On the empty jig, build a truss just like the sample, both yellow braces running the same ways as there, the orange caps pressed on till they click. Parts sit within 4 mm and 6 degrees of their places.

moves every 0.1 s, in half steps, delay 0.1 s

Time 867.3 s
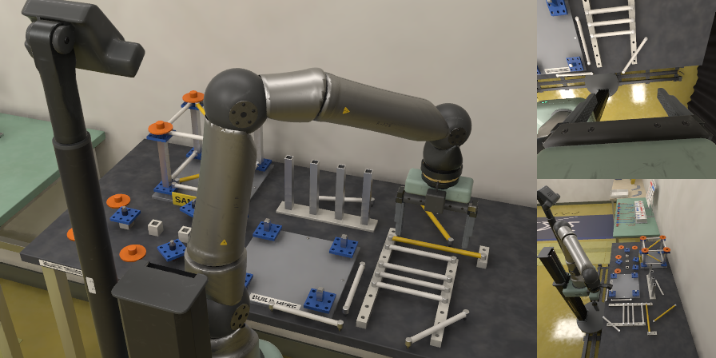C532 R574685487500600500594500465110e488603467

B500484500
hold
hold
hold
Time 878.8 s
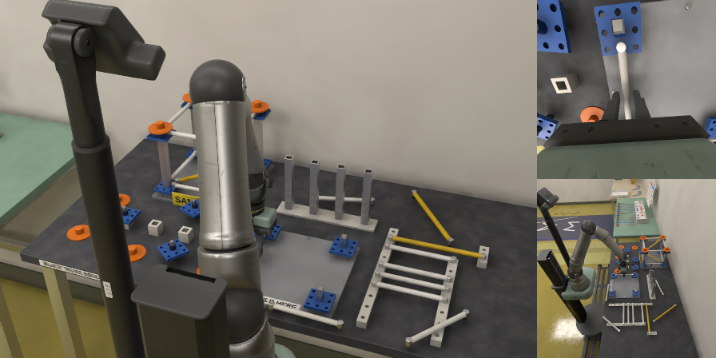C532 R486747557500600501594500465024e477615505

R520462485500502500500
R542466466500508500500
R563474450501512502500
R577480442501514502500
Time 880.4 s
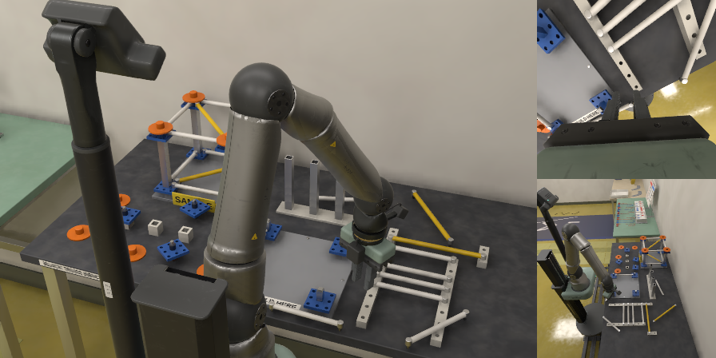C532 R549732509497600505565506424024e496606478

R584498437500518500500
R582500438501516502500
R581504441501514502500
R566512452498510501500
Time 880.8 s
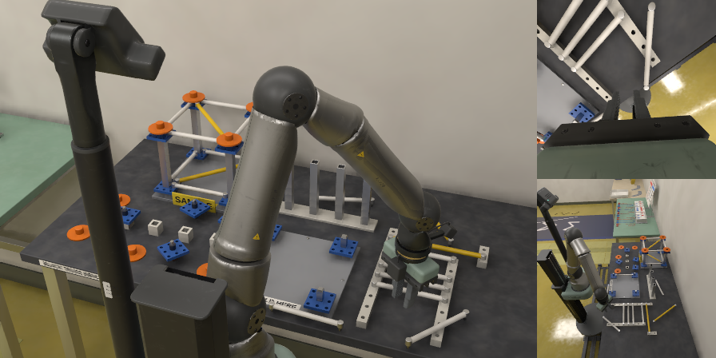C532 R567732495496600506554507416024e505608480

R546520465498508501500
R523524483e528516518
R507524495e516510517
R498516501499500498500
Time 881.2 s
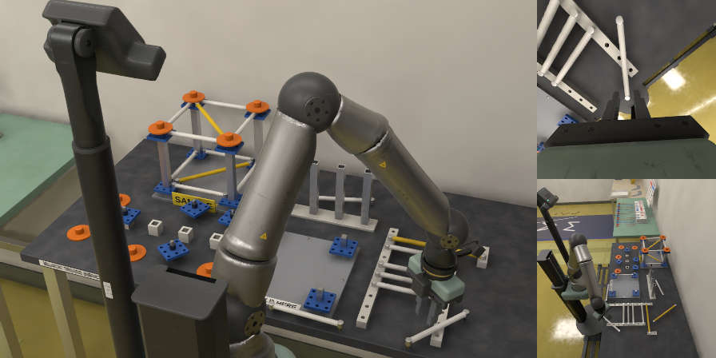C532 R576736489496600506550507413024e515612484

hold
hold
hold
R501510502
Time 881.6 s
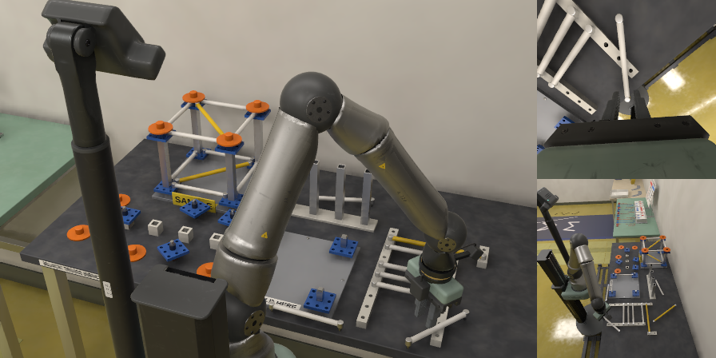C532 R576737489496600506550507413024e516613485

R500522504499500498500
R500534504
R499540503497500499500
R499542503497500499500
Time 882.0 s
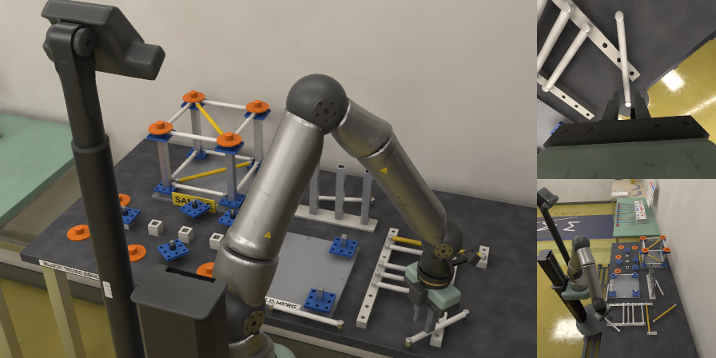C532 R576743489497600505550506413024e518615487

R499536503
R500528500
R498520501
R498510501
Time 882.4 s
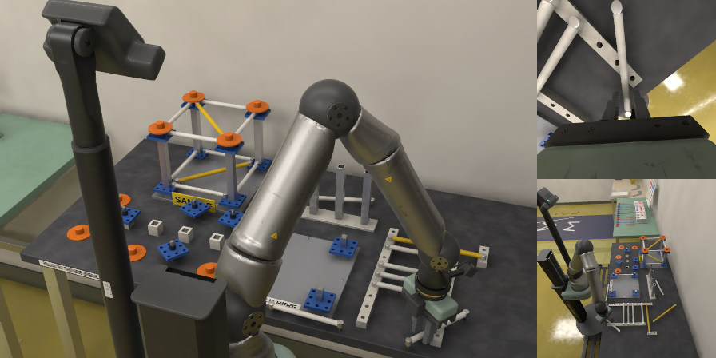C532 R576751490498600504550505413024e524618490

R500504500
hold
hold
R500500500500500500476
hold
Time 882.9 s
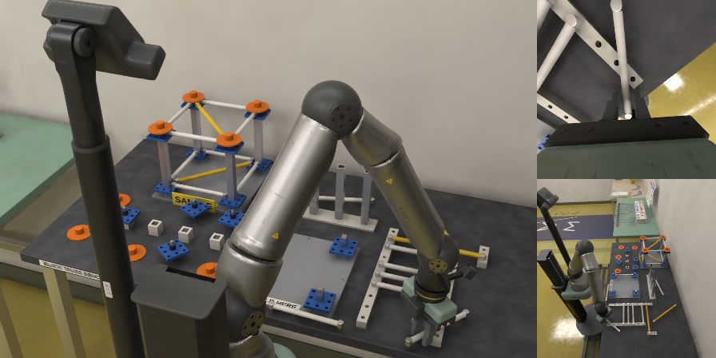C532 R575752490498600504550505413024e525619490

hold
hold
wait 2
R500490500
R499476503
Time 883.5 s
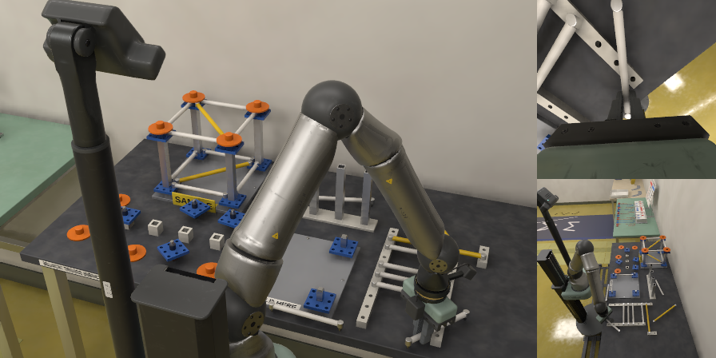C532 R575752490498600504550505413011e525619490

R489464509500496500500
R476458519500490500500
R455460537499482498500
R438468553499476498500
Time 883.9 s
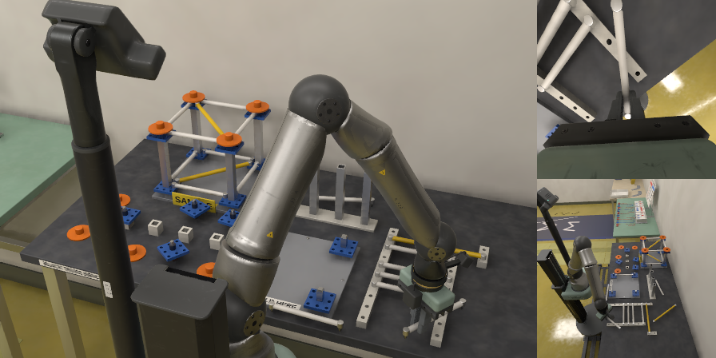C532 R573744492498600504553505415011e518615488

R427476562499470498500
R423480564499464498500
R423482564497462499500
R425484563497462499500
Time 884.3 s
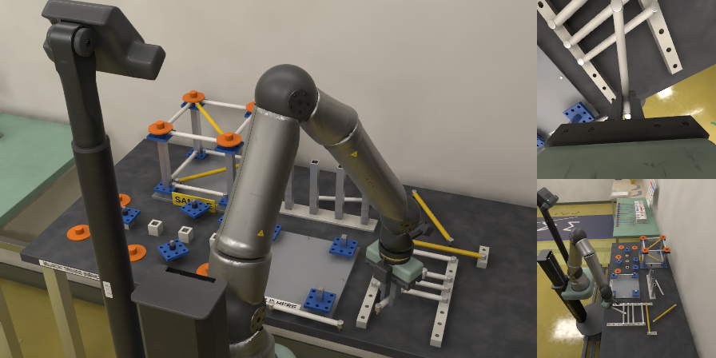C532 R557738505499600503571503430011e504609485

R426488565499462498500
R425490563499466498500
R426496561497470499500
R433504557499476498500
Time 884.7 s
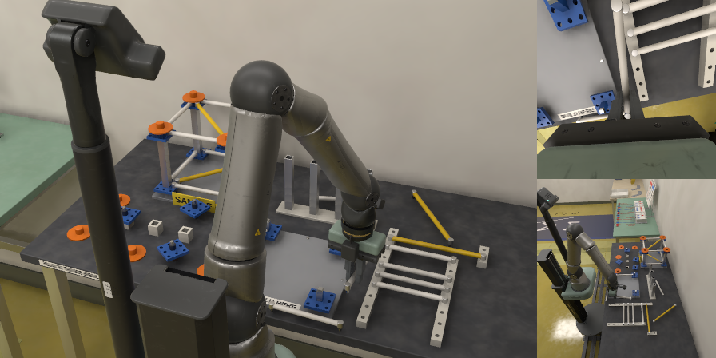C532 R541735519500600501588500452011e495607483

R454520540500484500500
R473534523501490502500
R489534509
R499526503500500500500
